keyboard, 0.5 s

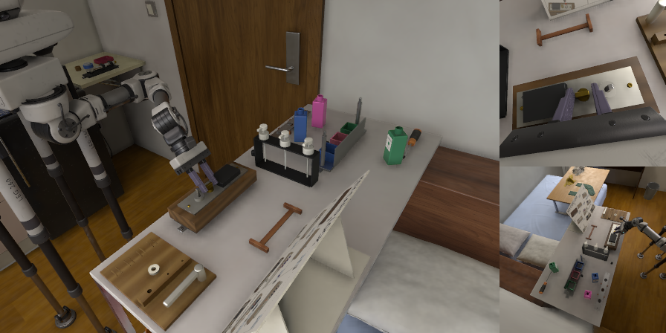R -168 609 756, 48 78 -39, -62 0 -78, 33. Base. Camera 679, -4 59 81, 100 7 0

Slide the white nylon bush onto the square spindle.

> a31 r56 s64 e3 z9
